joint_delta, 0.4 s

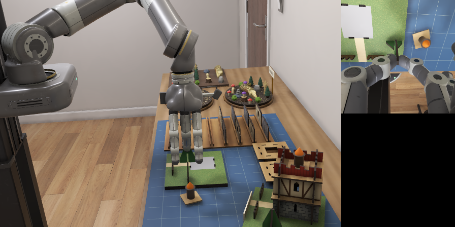R joints -34 68 -75 119 54 74 -1, 481 -206 139, -2 -9 -100, -14 -99 9, 0, tips 0 -13 175, 30 96 176, 0 8 177, -30 95 176. Torso joints 858. Base. Camera 357 -1173 624, 8 92 -37, 99 -12 -8

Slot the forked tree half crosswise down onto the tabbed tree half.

R511528534499551478492500t500519491i500500500m500470483r500500500 B500500500
